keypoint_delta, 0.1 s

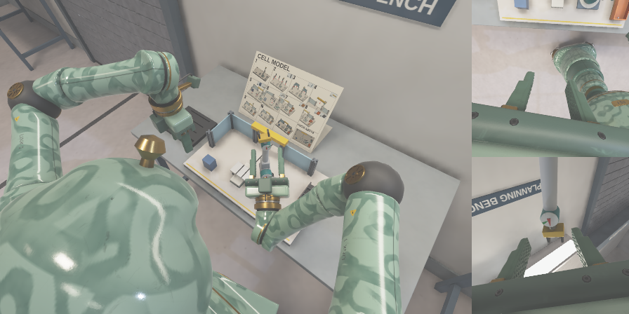R 46 573 409, 4 -32 95, -98 19 10, 62. L -173 504 410, 0 100 0, 64 -1 -77, 48. Base. Camera 909, -6 82 57, 100 7 0

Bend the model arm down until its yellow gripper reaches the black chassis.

R498491521499502502499500500 L500500500 B500500500
